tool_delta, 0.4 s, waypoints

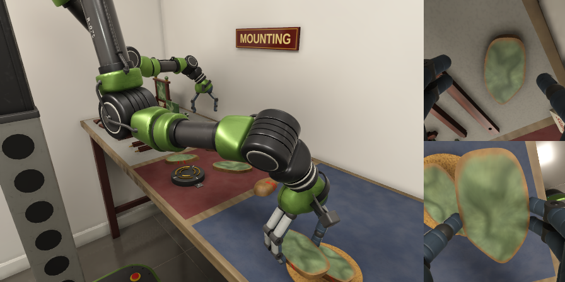R 147 387 411, -1 100 -1, -94 -1 -34, 65, tips 0 -41 145, 12 41 147, -12 42 147. L -51 391 1400, 0 100 0, 100 0 -3, 92, tips 0 55 145, 12 -54 147, -12 -54 147. Base. Camera 480, -1 38 93, 100 4 0

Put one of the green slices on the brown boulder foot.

R496460506500500490485t500524496i500481497m500480497 L500500500500500500501i500499500m500499500 B500500500
